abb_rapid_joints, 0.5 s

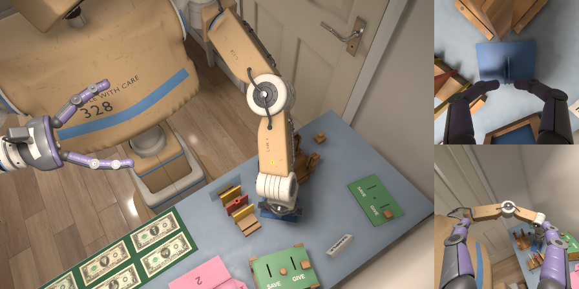R joints 73 48 -34 144 -45 4 -131, 280 -31 1349, 15 98 -14, 89 -20 -41, 126, tips 0 -74 146, 0 74 147. L joints 78 6 -127 48 -60 15 6, 434 248 814, -10 10 -99, 68 74 0, 22, tips 0 20 130, 0 -19 130. Torso joints 595. Base. Camera 656 15 1770, -49 17 -86, 50 86 -11
T_ROB_R: MoveAbsJ [72.9,48.4,-33.8,143.6,-44.9,3.8,-131.5], vmax, fine, tool0;
T_ROB_R: g_MoveTo 126.1;
T_ROB_R: Set_thumb [0.0,-74.4,146.1];
T_ROB_R: Set_index [0.0,73.6,146.7];
T_ROB_L: MoveAbsJ [77.7,6.4,-127.5,47.6,-59.8,15.4,6.0], vmax, fine, tool0;
T_ROB_L: g_MoveTo 22.3;
T_ROB_L: Set_thumb [0.0,20.0,129.9];
T_ROB_L: Set_index [0.0,-19.0,130.3];
Set_torso [594.8];
Set_base [0.0,0.0,0.0];

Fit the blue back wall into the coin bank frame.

T_ROB_R: MoveAbsJ [72.7,48.5,-33.8,143.7,-44.8,3.7,-131.7], vmax, fine, tool0;
T_ROB_L: MoveAbsJ [71.0,1.7,-127.3,33.2,-59.7,17.5,-0.6], vmax, fine, tool0;
T_ROB_L: g_MoveTo 22.5;
T_ROB_L: Set_thumb [0.0,19.9,130.0];
T_ROB_L: Set_index [0.0,-19.2,130.5];
Set_torso [595.7];
